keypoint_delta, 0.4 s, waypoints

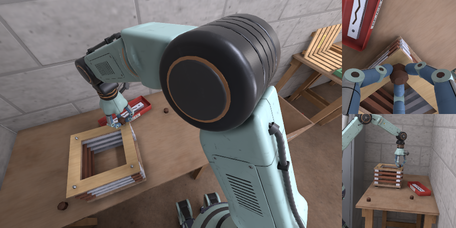R -206 476 331, -1 100 0, 63 1 -78, 24, tips 0 -20 146, 18 10 146, -18 10 146. Base. Head -13 53. Camera 682, 0 80 61, 100 0 0

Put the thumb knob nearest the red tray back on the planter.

R499515501510501488491501511t500510496i487493494m513493494 B500500500
